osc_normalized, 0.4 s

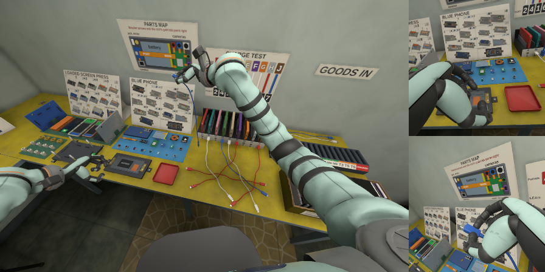R 561 20 1237, 17 89 -42, 98 -19 0, 3, tips 16 28 90, 16 48 92, 5 38 53. L 375 290 1014, 2 -57 -82, -100 -4 0, 14, tips 14 -21 90, 14 -58 92, 5 -36 62. Base. Head -8 44. Camera 102 -10 1447, 67 -10 -74, -14 -99 1

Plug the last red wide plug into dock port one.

[0.000, 0.000, 0.000, 0.000, 0.000, 0.000, 1.00, 0.000, 0.000, 0.000, 0.000, 0.000, 0.000, 0.000, 0.000, 0.000, 0.000, 0.000, 0.000, 0.000, 0.000, 0.000, 0.65, 0.000, 0.000, 0.000, 0.000, 0.000, 0.000, 0.000, 0.000, 0.000, 0.000, 0.000, 0.000, 0.000, 0.000]
